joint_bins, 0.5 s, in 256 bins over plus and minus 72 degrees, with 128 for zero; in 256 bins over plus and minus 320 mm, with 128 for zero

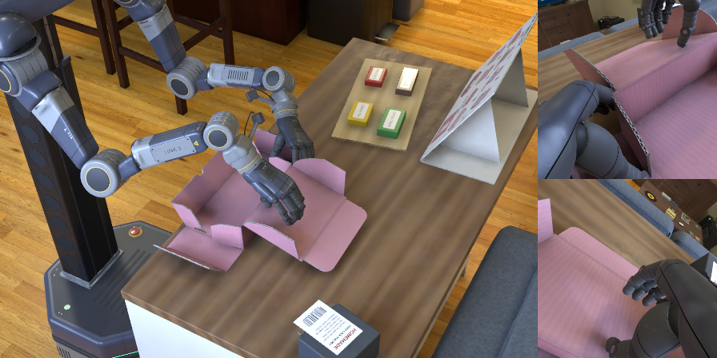R joints 4 50 -27 67 10 -74 24, 666 -92 86, 4 7 -100, 100 0 4, 57, tips 15 13 124, 21 84 125, 4 86 126, -12 85 122, -28 87 109. L joints 9 28 -10 74 49 -65 -20, 584 68 26, -1 -52 -85, -91 36 -21, 96, tips 17 13 123, 21 -106 124, 4 -106 125, -12 -106 122, -28 -105 102. Torso joints 605. Base. Camera 1286 -1171 1320, -38 63 -68, 87 48 -4

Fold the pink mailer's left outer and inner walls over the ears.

135 123 127 164 127 113 128 160 128 128 128 128 128 128 128 128 128 128 128 128 128 128 128 128 128 128 129 128 128 128 237 127 128 128 128 127 128 128 128 128 128 128 128 128 128 128 128 128 128 128
